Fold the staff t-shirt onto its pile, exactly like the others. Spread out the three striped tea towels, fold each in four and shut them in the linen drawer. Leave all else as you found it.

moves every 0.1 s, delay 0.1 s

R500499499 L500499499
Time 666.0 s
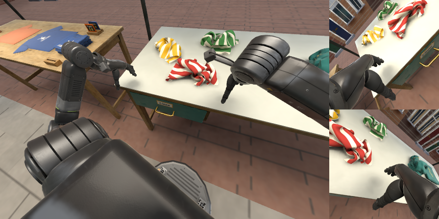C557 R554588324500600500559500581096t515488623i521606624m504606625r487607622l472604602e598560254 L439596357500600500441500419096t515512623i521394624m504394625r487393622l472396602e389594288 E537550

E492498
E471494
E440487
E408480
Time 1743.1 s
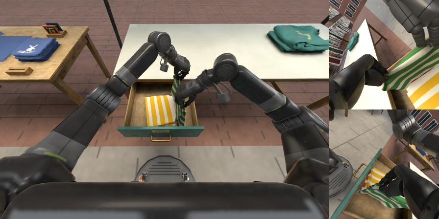C560 R519606318500600499400500499000t515536625i522551626m504551627r488547621l472549609e606583285 L519606363500599515400500499000t515462625i522448626m503449626r488453622l473451609e443582306 E500554

hold
hold
hold
hold
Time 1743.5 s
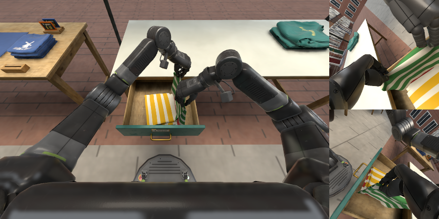C560 R519604317500600500400500499000t515536625i522551626m504551627r488547621l472549609e606583285 L519604361500599516400500499000t515462625i522448626m503449626r488453622l473451609e443582306 E500554

hold
hold
R499499498
hold
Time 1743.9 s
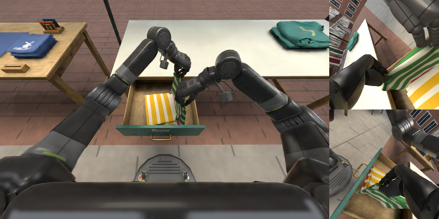C560 R519604317500600500400500499000t515536625i522551626m504551627r488547621l472549609e606583285 L519604361500599515400500499000t515462625i522448626m503449626r488453622l473451609e443582306 E500554

hold
hold
hold
R499503500 L499503501
R498507501 L498508502
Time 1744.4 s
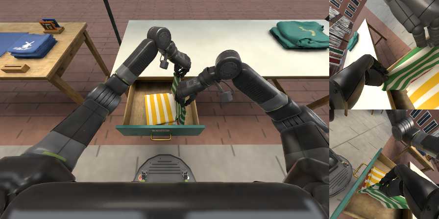C560 R519604317500600500400500499000t515536625i522551626m504551627r488547621l472549609e606583285 L519604361500599515400500499000t515462625i522448626m503449626r488453622l473451609e443582306 E500554

R497510502 L497513502
R495511502 L495514503
R493510500 L493512502
R490509499 L491510500
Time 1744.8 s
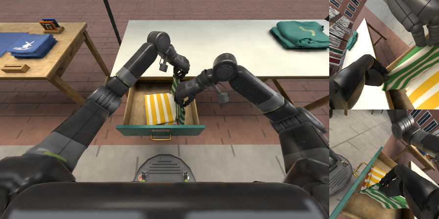C560 R519608318500600500400500499000t515536625i522551626m504551627r488547621l472549609e605585284 L518609363500599515400500499000t515462625i522448626m503449626r488453622l473451609e443584305 E500554

R487507499 L488508499
R484507499 L484506499
R482506498 L482506499
R481506498500500499500 L481506499
